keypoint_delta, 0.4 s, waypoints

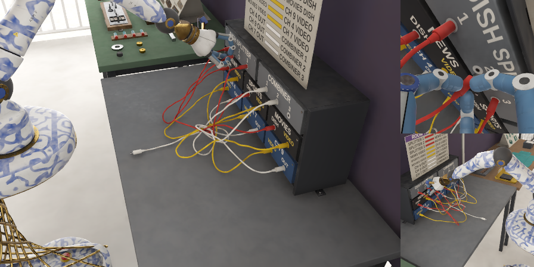R 94 588 1189, 78 59 22, 53 -42 -74, 11, tips 0 -15 132, 11 6 132, -12 7 132. Base. Camera 1628, 0 60 80, 100 1 0

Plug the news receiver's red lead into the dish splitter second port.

R512504502506495493494505509t500505496i500500500m506494494
